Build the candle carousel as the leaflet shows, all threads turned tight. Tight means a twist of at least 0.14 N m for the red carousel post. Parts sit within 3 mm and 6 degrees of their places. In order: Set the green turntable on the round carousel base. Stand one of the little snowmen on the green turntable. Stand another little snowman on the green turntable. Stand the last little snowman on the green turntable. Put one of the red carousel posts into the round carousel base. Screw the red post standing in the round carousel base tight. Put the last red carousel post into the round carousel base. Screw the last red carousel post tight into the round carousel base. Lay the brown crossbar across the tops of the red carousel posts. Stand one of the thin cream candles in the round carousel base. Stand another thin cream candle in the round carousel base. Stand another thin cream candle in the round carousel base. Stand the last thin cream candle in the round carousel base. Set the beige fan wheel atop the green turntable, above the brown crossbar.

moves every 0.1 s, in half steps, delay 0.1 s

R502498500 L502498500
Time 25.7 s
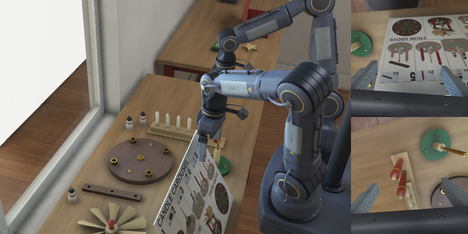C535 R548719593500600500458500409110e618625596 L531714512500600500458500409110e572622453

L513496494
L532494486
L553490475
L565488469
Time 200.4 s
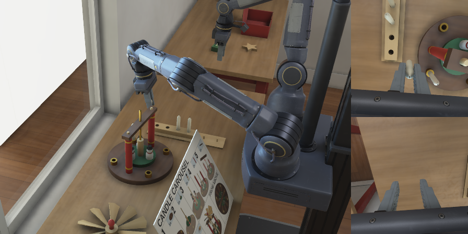C535 R554718673500600500470500404036e617623643 L481738605519598495471500404013e513668544

L443462413e489496454
L442482407
L442512407
L446534409
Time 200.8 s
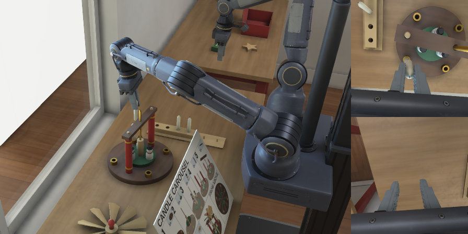C535 R554718673500600500470500404036e617623643 L468730587519598495471500404013e511666534

L451554417
L453566419
L459570427
L465566435
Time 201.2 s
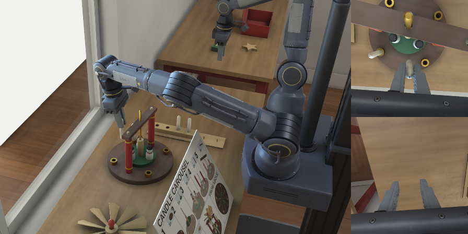C535 R554718673500600500470500404036e617623643 L457740569520598494471500404013e508672526

L475558454
L486546476
L498526492
hold
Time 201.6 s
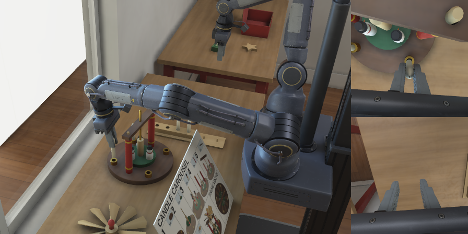C535 R554718673500600500470500404036e617623643 L451753560520598494471500404013e505679522

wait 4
L502498500
hold
hold
L504500500
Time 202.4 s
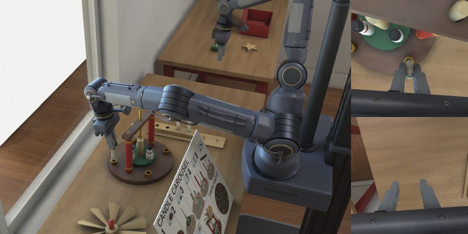C535 R554718673500600500470500404036e617623643 L451754560519598494471500404013e505679522

hold
L502502500
L502504500
L502506500
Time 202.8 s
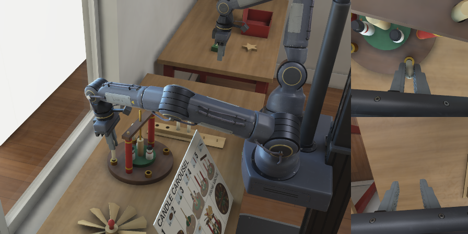C535 R554718673500600500470500404036e617623643 L451754560519598494471500404013e505679522

L502508500
L502510498
L502510498
L502510500e496514496
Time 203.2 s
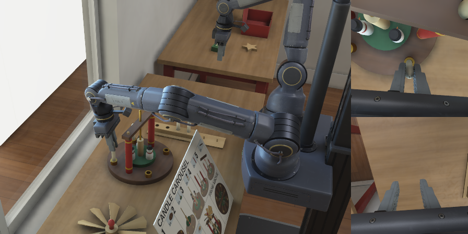C535 R554718673500600500470500404036e617623643 L451756560519598494471500404013e505680523

L502510500
L502512500
L502512500
L502512500
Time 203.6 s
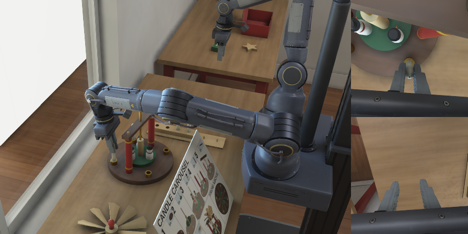C535 R554718673500600500470500404036e617622643 L451758560519598494471500404013e504682522

L502510500
L502508500
L502508500
L502498500
hold
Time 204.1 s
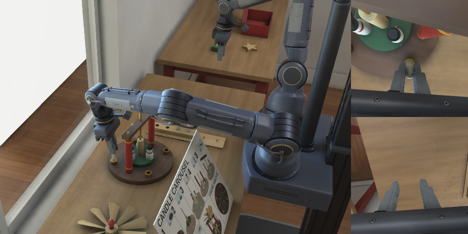C535 R554718673500600500470500404036e617622643 L451759560519598494471500404013e504682522

hold
hold
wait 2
L502498500502500500521
hold
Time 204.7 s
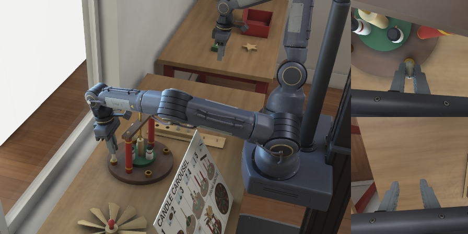C535 R554718673500600500470500404036e617622643 L451759560519598494471500404013e504682522

hold
L502498500500500500500
hold
hold
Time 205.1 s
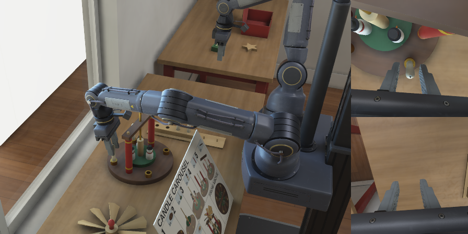C535 R554718673500600500470500404036e617622643 L451759560519598494471500404034e504682522

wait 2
L504474500
L506448502
L514430508502502502500
L526428516502506504500
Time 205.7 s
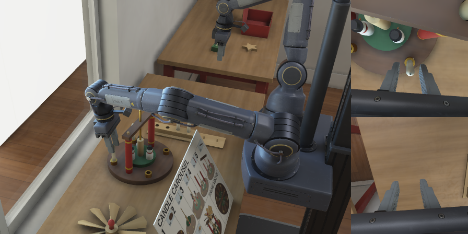C535 R554718673500600500470500404036e617622643 L452754560519598494471500404034e505679522

L539436539502508506500
L549448565502508506500
L553476585502510506500
L550500595502510506500e505494542
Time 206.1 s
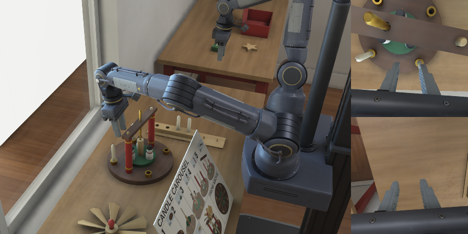C535 R554718673500600500470500404036e617622643 L459741568515599495467500406034e509668521

L548514599502508506500e503506550
L548514599504508506500e505506556
L550514597504508506500e507508558
L556514595504508506500
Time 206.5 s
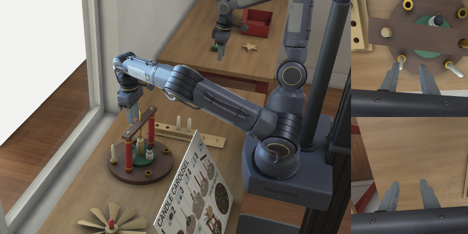C535 R554718673500600500470500404036e617622643 L469743589511599495461500408034e510667531

L567516583502510506500
L579512573504510506500
L591510556504510506500
L599506538504510506500
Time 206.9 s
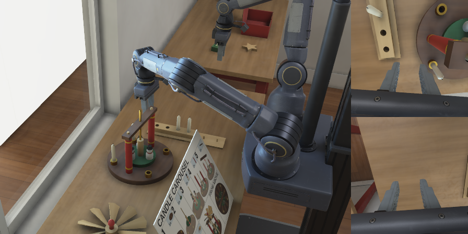C535 R554718673500600500470500404036e617622643 L482746607506600497455500411034e513666542

L606506522504508506500e518466498
L598504508504508506500e516468492
L580502501504506504500
L560500499502504502500
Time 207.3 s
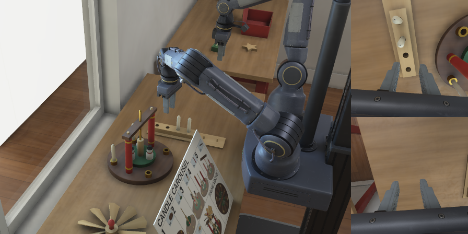C535 R554718673500600500470500404036e617622643 L503748613501600499449499414034e517659542

L530500498
L510498498
hold
hold
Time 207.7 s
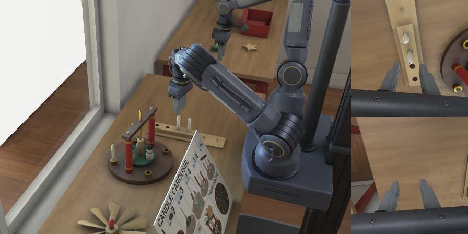C535 R554718673500600500470500404036e617622643 L510748613500600500448500415034e519656543

hold
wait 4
L500518498
L500536498502502500500
L500550496
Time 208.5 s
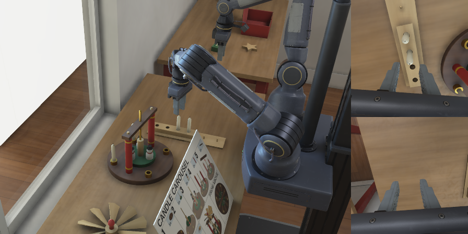C535 R554718673500600500470500404036e617622643 L510750613500600500448500415034e519657543

L502554496
L502548496
L502534498
L500520498
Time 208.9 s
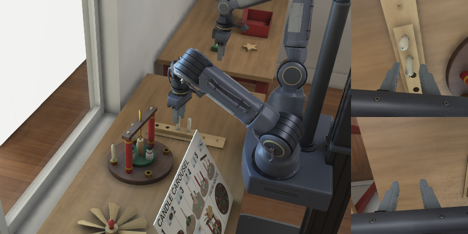C535 R554718673500600500470500404036e617622643 L510760613500600500447500415034e517662545

hold
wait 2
L502498498500500500475
hold
hold
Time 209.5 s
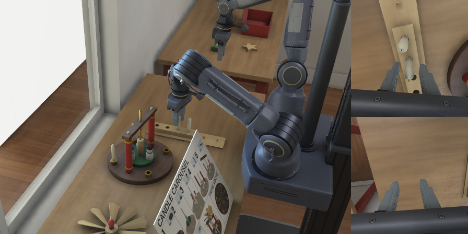C535 R554718673500600500470500404036e617622643 L510762613500600500447500415034e517663546

hold
hold
hold
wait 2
L500476498500500500506
